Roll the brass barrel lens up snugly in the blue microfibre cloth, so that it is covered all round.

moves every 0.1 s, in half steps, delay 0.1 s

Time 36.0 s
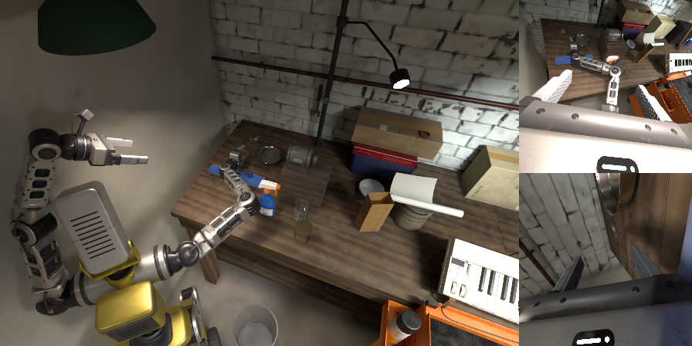C547 R483757532535524590491597478080e494726419 L417637401568554549565487425110e345669357

R498468495e509510491
R496448486500500500504e516508484
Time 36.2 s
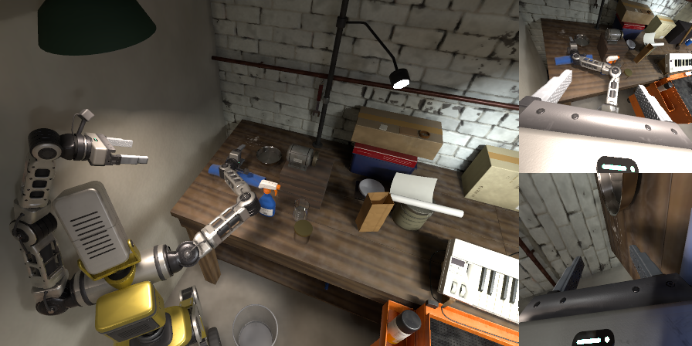C547 R483755532536523591492597478080e495727419 L417637401568554549565487425110e346669356

R489436474e518502480
R485438460496500500510e520500476
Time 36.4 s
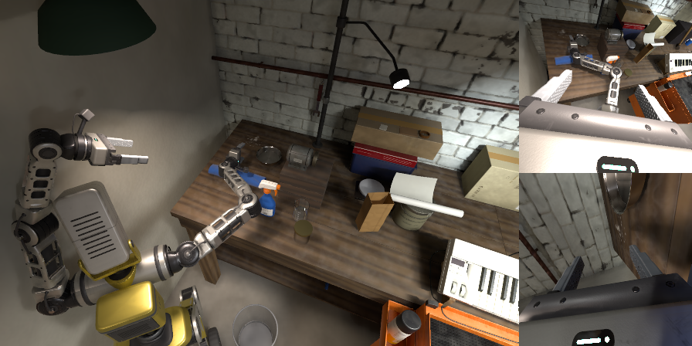C547 R482749530536523591491597478084e497728416 L417637401568554549565487425110e345669356

R480442441492500502500
R472446426488500505509
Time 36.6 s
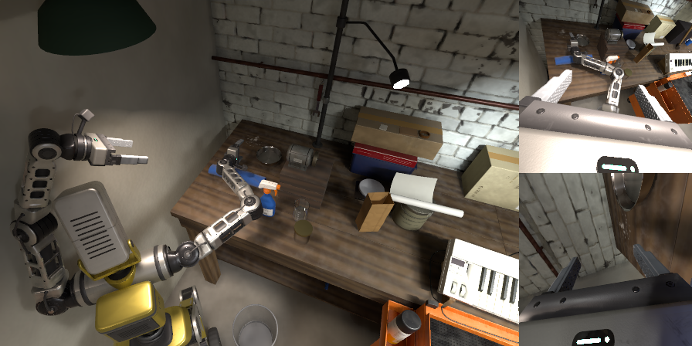C547 R480742525535525590491597476092e500728413 L417637401568554549565487425110e345669357

R468448417485500506500
R468448417484500505509
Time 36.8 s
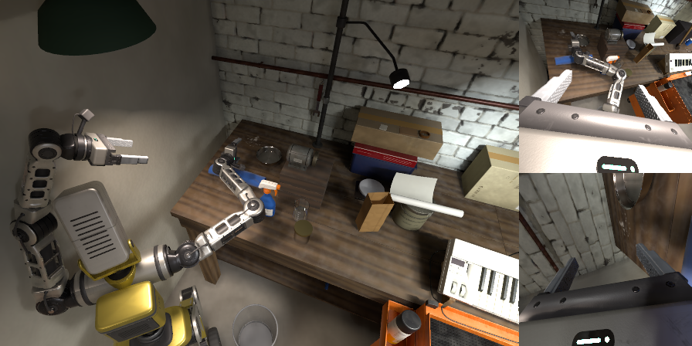C547 R477736516535530589489595472101e502729410 L417637401568554549565487425110e345669357

R468448417485500506500
R470452420485500506500
